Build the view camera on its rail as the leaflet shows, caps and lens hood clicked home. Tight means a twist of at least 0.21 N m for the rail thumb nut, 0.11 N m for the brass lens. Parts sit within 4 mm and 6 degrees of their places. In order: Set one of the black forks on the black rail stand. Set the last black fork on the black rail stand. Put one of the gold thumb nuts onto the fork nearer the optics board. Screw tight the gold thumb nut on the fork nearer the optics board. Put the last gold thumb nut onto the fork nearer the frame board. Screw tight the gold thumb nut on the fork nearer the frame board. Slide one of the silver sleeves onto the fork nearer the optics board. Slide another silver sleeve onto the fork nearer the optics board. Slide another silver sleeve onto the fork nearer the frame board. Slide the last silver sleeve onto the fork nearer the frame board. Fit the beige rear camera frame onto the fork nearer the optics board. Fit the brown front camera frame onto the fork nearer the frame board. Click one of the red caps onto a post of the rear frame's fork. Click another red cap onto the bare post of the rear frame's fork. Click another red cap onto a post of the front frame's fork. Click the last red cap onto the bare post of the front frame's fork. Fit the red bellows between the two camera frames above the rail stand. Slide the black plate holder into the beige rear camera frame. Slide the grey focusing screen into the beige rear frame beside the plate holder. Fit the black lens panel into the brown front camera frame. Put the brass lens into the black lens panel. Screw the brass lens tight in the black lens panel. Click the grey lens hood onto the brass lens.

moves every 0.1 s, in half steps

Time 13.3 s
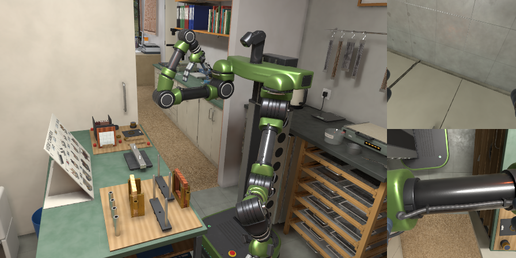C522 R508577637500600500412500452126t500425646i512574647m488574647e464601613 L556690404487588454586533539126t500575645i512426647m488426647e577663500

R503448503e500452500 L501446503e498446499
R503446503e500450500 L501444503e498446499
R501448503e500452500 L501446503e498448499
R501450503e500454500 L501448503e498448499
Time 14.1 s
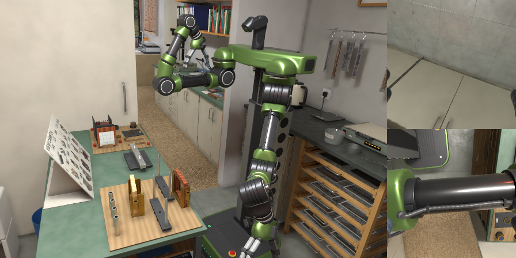C522 R508560637500600500412500452126t500425646i512574647m488574647e464583613 L556672404487588454586533539126t500575645i512426647m488426647e577646500

R501450503e500454500 L501448503e498448499
R503452503e500454500 L500448504e498448499
R502452505e500454500 L500448504e498448499
R502450505e500454500 L501448503e498448499
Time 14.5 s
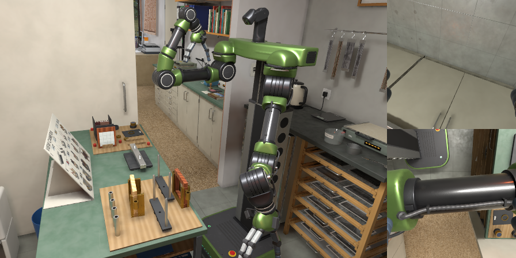C522 R508551637500600500412500452126t500425646i512574647m488574647e464575613 L556664405487588454586533539126t500575645i512426647m488426647e577637500

R500450504e500454500 L501448503e498448499
R501448503e500452500 L501446503e498446499
R501446503e500450500 L501442503e498444499
R501448503e500452500 L501444503e498444499
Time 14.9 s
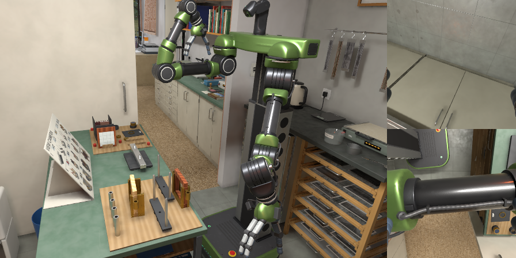C522 R508542637500600500412500452126t500425646i512574647m488574647e464566613 L556655404487588454586533539126t500575645i512426647m488426647e577628500

R500448504e500452500 L501446503e498444499
R500446504e500448500 L501444503e498444499
R502444505e500448500 L501444503e498444499
R502444505e500448500 L501442503e498444499
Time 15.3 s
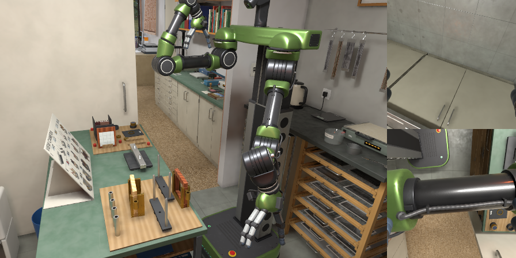C522 R508534637500600500412500452126t500425646i512574647m488574647e464557613 L556647404487588454586533539126t500575645i512426647m488426647e577619500

R502446505e500450500 L501442503e498444499
R501446503e500450500 L501442503e498444499
R501446503e500450500 L500444504e498444499
R501446503e500450500 L500444504e498444499
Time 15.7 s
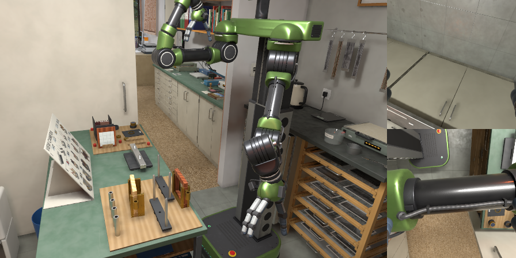C522 R508524637500600500412500452126t500425646i512574647m488574647e464547613 L556637404487588454586533539126t500575645i512426647m488426647e577610500

R500448504e500452500 L500446504e498444499
R502452505e500456500 L501450503e498446499
R502460505e502464501 L501458503e499450502
R502470505e502474501 L501468503e499460502
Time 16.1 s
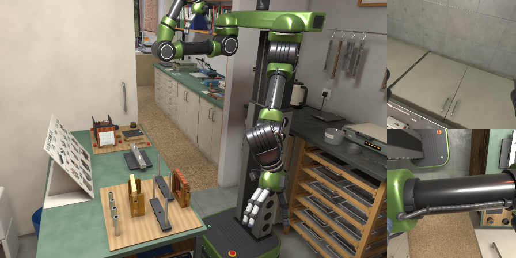C522 R508516637500600500412500452126t500425646i512574647m488574647e464539613 L556629404487588454586533539126t500575645i512426647m488426647e577601500

R500480504 L501478503
hold
hold
hold
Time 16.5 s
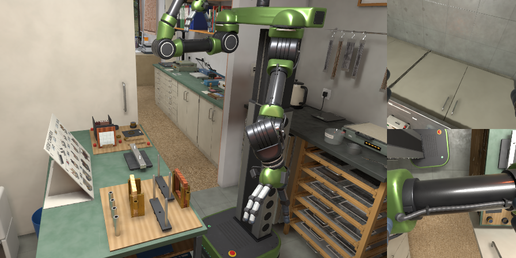C522 R508514637500600500412500452126t500425646i512574647m488574647e464537614 L556627404487588454586533539126t500575645i512426647m488426647e577598500

L501494503
hold
hold
R505498504 Lt500499500i500501500m500501500
R509502504501500492500 Lt500491500i500509500m500509500
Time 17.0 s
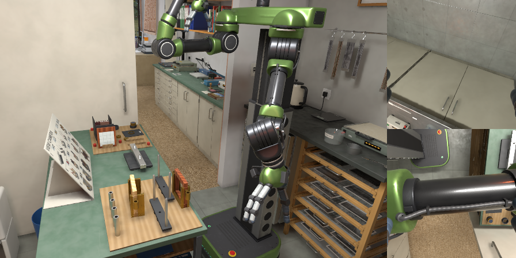C522 R509513637500600500412500452126t500425646i512574647m488574647e464537614 L556626404487588454586533539126t500574646i512427647m488427647e578598500

R517504505503498482500 Lt500488500i500512500m500512500
R521506506503498476500 Lt500489500i500511500m500511500
R517504507503498482500 Lt500489500i500511500m500511500
Lt500489500i500511500m500511500
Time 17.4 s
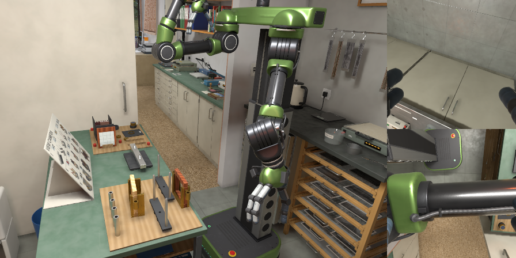C522 R511514637511599502413511452126t500425646i512574647m488574647e465541614 L556626404487588454586533539102t500560646i512441647m488441647e577598500

Lt500489500i500511500m500511500
R503498503 Lt500489500i500511500m500511500
Lt500489500i500511500m500511500
Lt500489500i500511500m500511500
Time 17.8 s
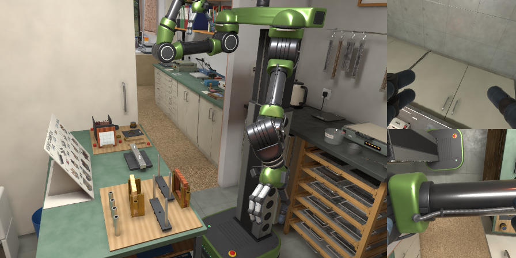C522 R512514637512599503413512452126t500425646i512574647m488574647e465542614 L556626404487588454586533539075t500547646i512454647m488454647e577598500

Lt500489500i500512500m500512500
Lt500498500i500501500m500501500
Lt500492499i500506499m500506499
R501500507 L500496504t500497500i500503500m500503500
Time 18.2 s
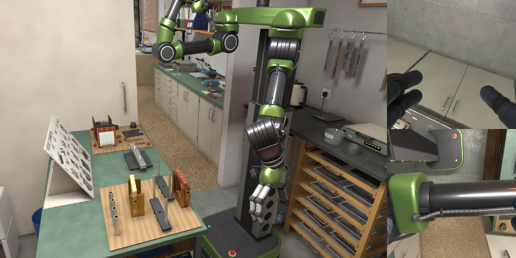C522 R512514637512599503413512452126t500425646i512574647m488574647e465542614 L556626404487588454586533539060t500539646i512462647m488462647e577598500

R503498510 Lt500495500i500505500m500505500
Lt500493499i500505500m500505500
Lt500482496i500513498m500513498
Lt500499500i500501500m500501500
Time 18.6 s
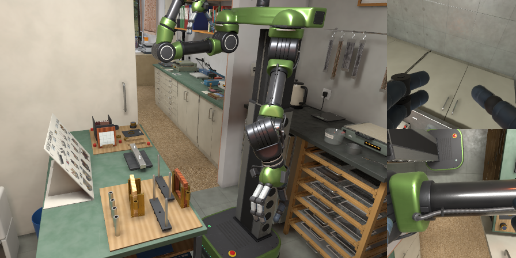C522 R512514638512599502413512452126t500425646i512574647m488574647e464541615 L556626405487588454586533539039t500527644i512470646m488470646e577598500

Lt500504501
hold
hold
R497488501503500493500 Lt500502500
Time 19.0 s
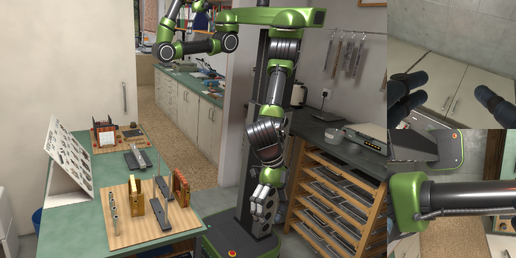C522 R512514638512599503413512452126t500425646i512574647m488574647e464541615 L556626405487588454586533539051t500534646i512466647m488466647e577598500

R493474497507500483500
R493452491511498463500
R497436486514498443500
R506418479515498420500
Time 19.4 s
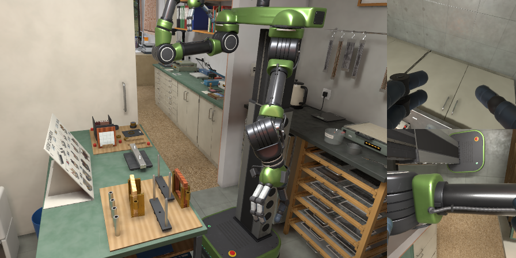C522 R511507636529595508417530452126t500425646i512574647m488574647e464543615 L556626405487588454586533539051t500535645i512466647m488466647e577598500

R513406473516500403500
R514396465512504390500
R507390455507510386500
R490386444503518385500
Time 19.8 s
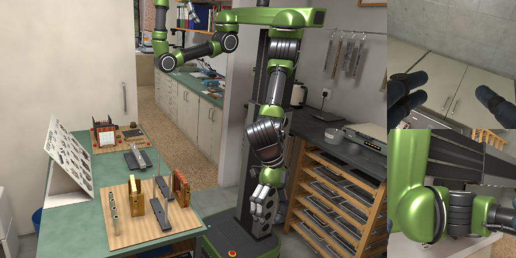C522 R515487629583555513455579458126t500425646i512574647m488574647e466554617 L556626404487588454586533539052t500535645i512466647m488466647e577598500

R471388434501526386500
R446394424501534386500
R423404417502540389500
R397418413503548391500
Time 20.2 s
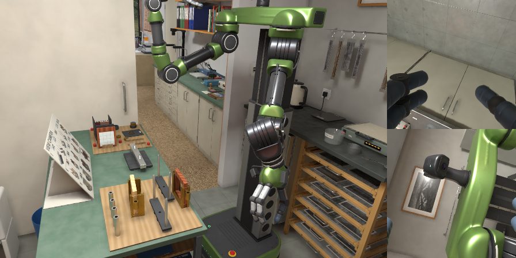C522 R506468615600493496505593463126t500425646i512574647m488574647e471569620 L556626405487588454586533539052t500535645i512466647m488466647e577598500

R378436412505552396500
R361460416509556402500
R351482420511556409500
R344506428513558415500
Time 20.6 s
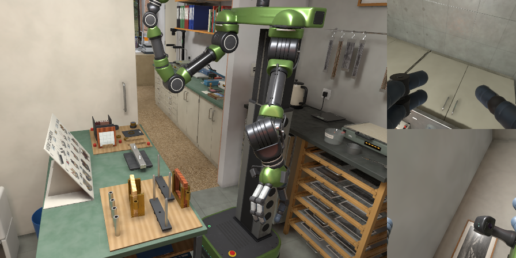C522 R481460599575443466543581459126t500425646i512574647m488574647e477583625 L556626405487588454586533539052t500535645i512466647m488466647e577598500

R342526436515556420500
R344548448520556424500
R348564456523554427500
R352582466523554432500
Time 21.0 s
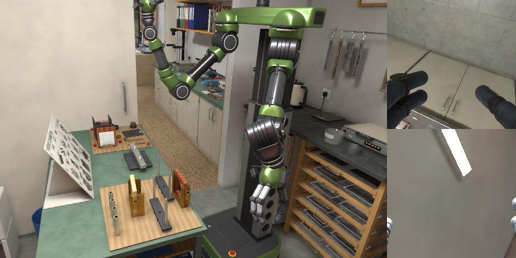C522 R454467588530425441560563451126t500425646i512574647m488574647e485594630 L556626405487588454586533539052t500535645i512466647m488466647e577598500

R358596477524552434500
R367612487527550438500
R379622496529548438500
R390634505531546439500
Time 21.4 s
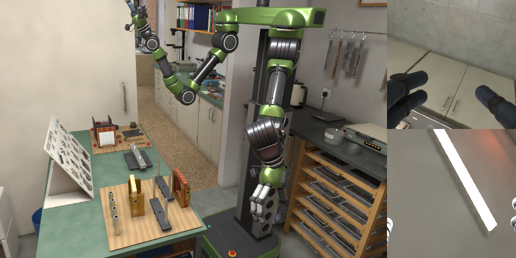C522 R430486585484434427565548441126t500425646i512574647m488574647e493603634 L556626405487588454586533539052t500535645i512466647m488466647e577598500

R400642511532544442500
R412650520533540444500
R424654528533538444500
R438658535535536445500
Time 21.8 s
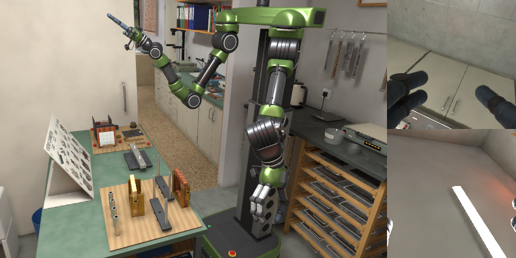C522 R414513587448460425565539434126t500425646i512574647m488574647e502609638 L556626405487588454586533539052t500535645i512466647m488466647e577598500

R450662543535534445500
R465664549535532445500
R478666554535530445500
R493666560537528446500
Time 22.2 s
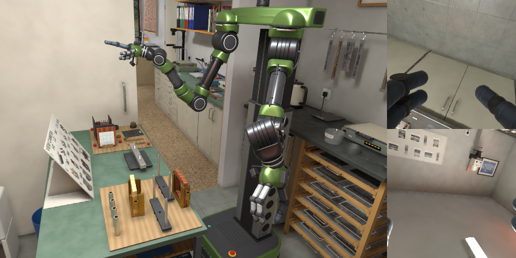C522 R407538594429490431564533430126t500425646i512574647m488574647e511615642 L556626405487588454586533539052t500535645i512466647m488466647e577598500

R505664562537526446500
R520662568535526445500
R532658571535524445500
R545654574533522444500
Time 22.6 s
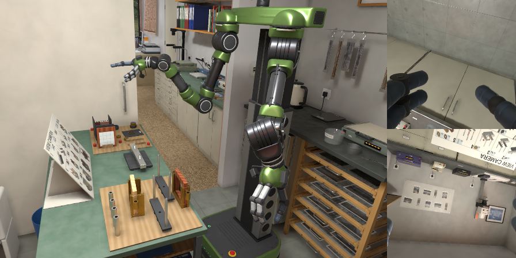C522 R410571607422532446562528427126t500425646i512574647m488574647e520618646 L556626405487588454586533539052t500535645i512466647m488466647e577598500

R558648575533520444500
R571642576531518444500
R581636576531516444500
R594628577530514441500
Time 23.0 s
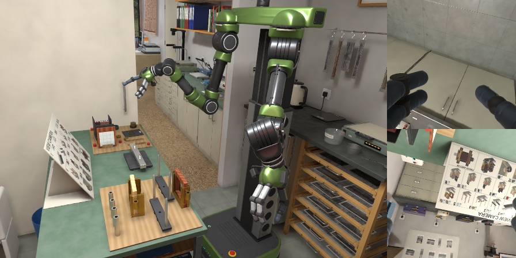C522 R422596620433565463562521425126t500425646i512574647m488574647e529621650 L556626405487588454586533539052t500535645i512466647m488466647e577598500

R605622577530514441500
R616612575528512440500
R622600571526512441500
R617582563522510446500
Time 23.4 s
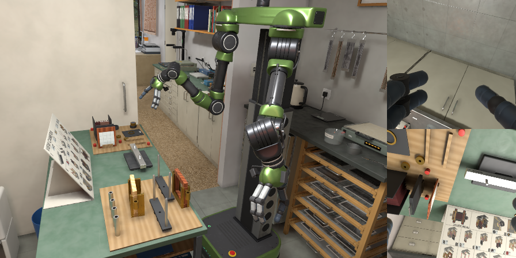C522 R442615632457588479563512423126t500425646i512574647m488574647e538623654 L556626405487588454586533539052t500535645i512466647m488466647e577598500

R605564551517508453500
R579546539512506464500
R558530528509504473500
R533516515
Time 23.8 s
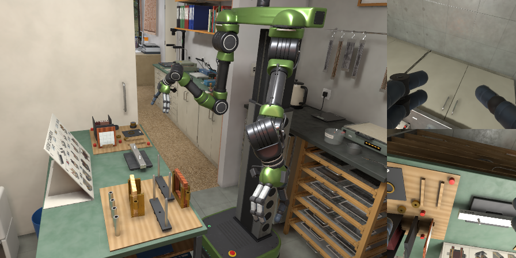C522 R456623639475596487562505421126t500425646i512574647m488574647e544623656 L556626405487588454586533539052t500535645i512466647m488466647e577598500

hold
hold
hold
hold
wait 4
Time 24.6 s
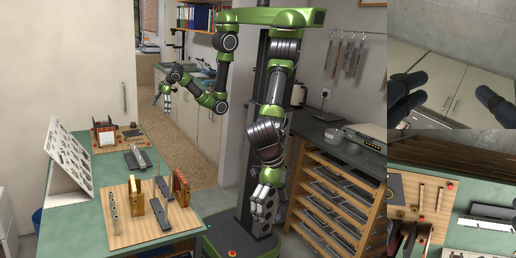C522 R457624639477597488562505421126t500425646i512574647m488574647e544623656 L556626405487588454586533539052t500535645i512466647m488466647e577598500

B502498499
B508491497
B517482494
L493494506498500499500 B526473491
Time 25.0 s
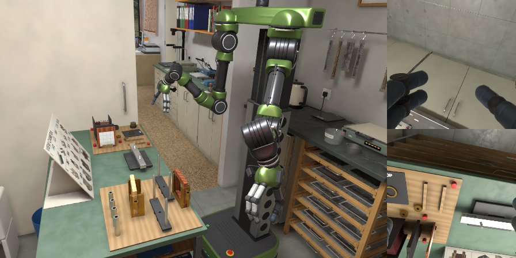C522 R454623641476596488561505421126t500425646i512574647m488574647e540623658 L551626406486588454586534539052t500535645i512466647m488466647e571598502

R489506506 L488494508 B533465488
B538459487
B541455486
B542454485
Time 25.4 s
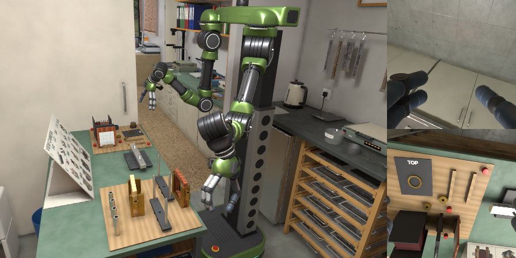C522 R430624655477597489558505418126t500425646i512574647m488574647e519623668 L518626416485588454588533535052t500535645i512466647m488466647e545598511

B542455485
B539458486
B534463487
B527471489
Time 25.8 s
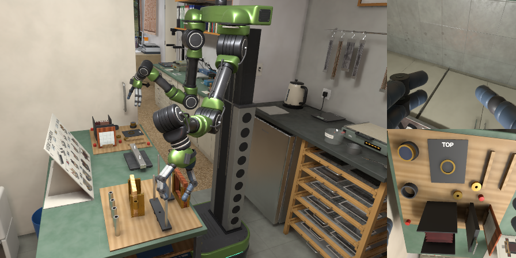C522 R411624668476597490555505416126t500425646i512574647m488574647e498623679 L489626427483588455589533532052t500535645i512466647m488466647e517598521

B520479493
B511488496
hold
hold
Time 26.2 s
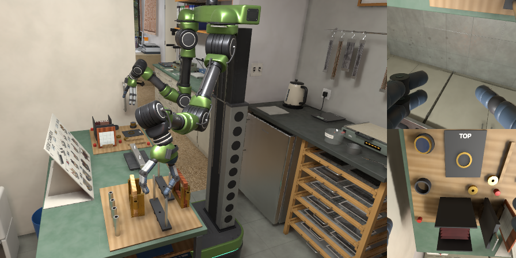C522 R401624676476597490553504415126t500425646i512574647m488574647e491623684 L475625433482587455589533530052t500535645i512466647m488466647e507599525

hold
hold
hold
hold
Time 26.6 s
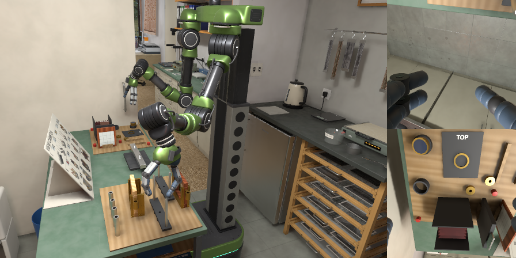C522 R403624675476597490553505415126t500425646i512574647m488574647e491623683 L477626431482588455589534530052t500535645i512466647m488466647e508598525

hold
hold
hold
hold
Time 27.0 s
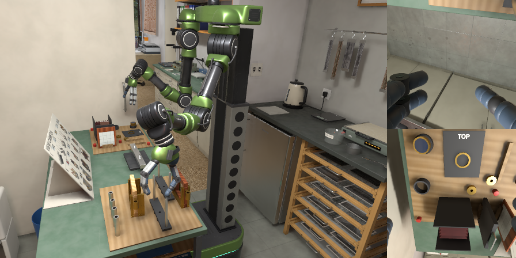C522 R402624675476597490553505415126t500425646i512574647m488574647e491623683 L476626432482588455589533530052t500535645i512466647m488466647e507598525

hold
hold
hold
L500500515487498506500
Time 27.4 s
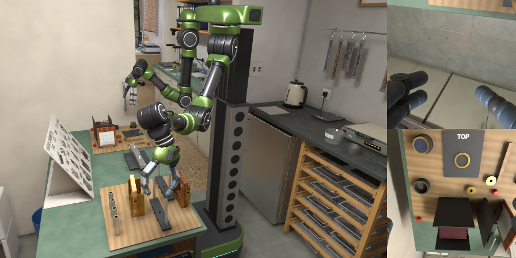C522 R402624675476597490553505415126t500425646i512574647m488574647e491623683 L476626432482588455589533530052t500535645i512466647m488466647e507598525

L502502531475496514500
L500506558469484524500
L499504582468470532500
L496504595468456541500
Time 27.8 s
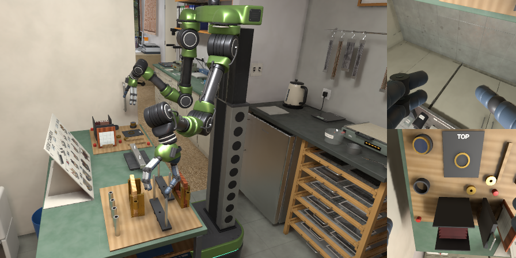C522 R402624675476597490553505415126t500425646i512574647m488574647e491623683 L476627439477577441582548530052t500535645i512466647m488466647e512608537

L494506599470448546500
L494508595475444550500
L496508589479442552500
L496508585485440552500
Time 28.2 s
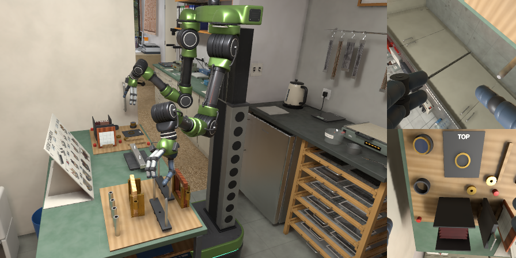C522 R402624675476597490553505415126t500425646i512574647m488574647e491623683 L474627454480560422553573542052t500535645i512466647m488466647e519618556

L497506581489440554500
L497504576495438554500
L496504574499438556500
L495504571503438555500
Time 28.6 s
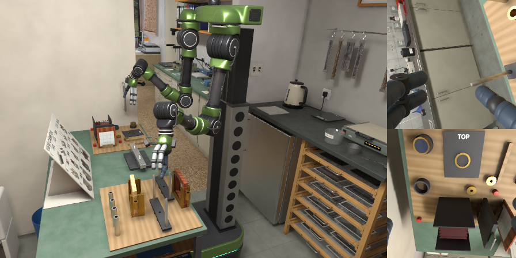C522 R402624675476597490553505415126t500425646i512574647m488574647e491623683 L474628466491551415516585550052t500535645i512466647m488466647e525622567

L495504567506438554500
L495504565511438554500
L496502563513440553500
L497502561518440552500
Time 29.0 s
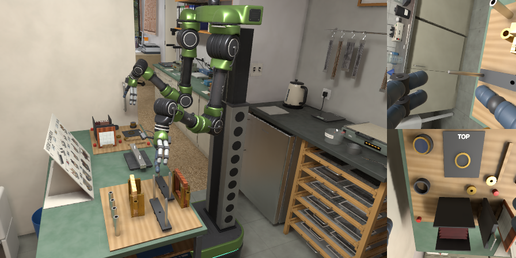C522 R402624675476597490553505415126t500425646i512574647m488574647e491623683 L473629479507555417465579550052t500535645i512466647m488466647e528623573

L497502561520440551500
L498502559523440550500
L498500559525440549500
L498500558528440548500
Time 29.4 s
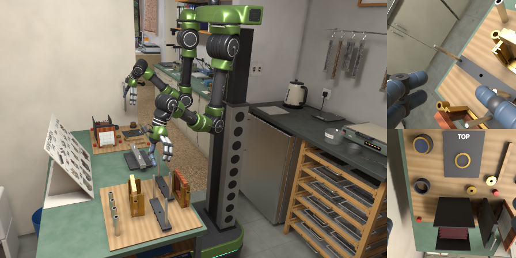C522 R402624675476597490553505415126t500425646i512574647m488574647e491623683 L472630489516568429428558539052t500535645i512466647m488466647e529623575

L498500558531440547500
L499502556533440546500
L499504556536440545500
L500504558538442544500
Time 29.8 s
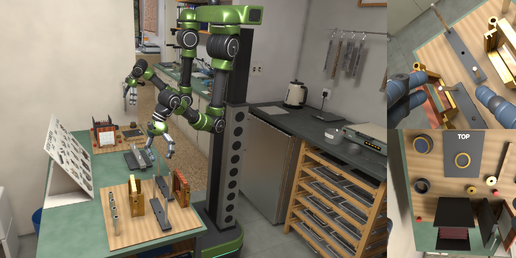C522 R402624675476597490553505415126t500425646i512574647m488574647e491623683 L472630498518583446408533520052t500535645i512466647m488466647e531623576

L501506561541442543500
L502508565544444540500
L500512569548444537500
L500518569550446531500
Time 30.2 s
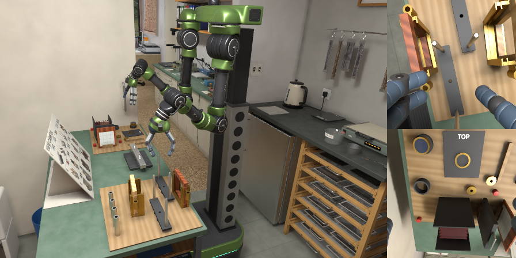C522 R402624675476597490553505415126t500425646i512574647m488574647e491623683 L471632509509596473401507492052t500535645i512466647m488466647e534623579

L499526566548450526500
L499528551541462517500
L499528534530474510500
L501518518517486505500
